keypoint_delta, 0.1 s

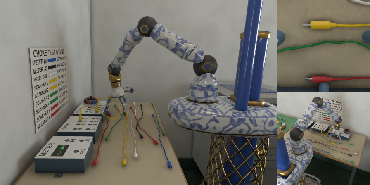R -107 378 1214, 13 99 1, -46 7 -89, 117, tips 0 -68 146, 58 34 147, -56 33 148. Base. Camera 1210, 1 21 98, 100 -3 0

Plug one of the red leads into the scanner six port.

R498508500502500504497501496t500500500i500500500m496502499 B500500500
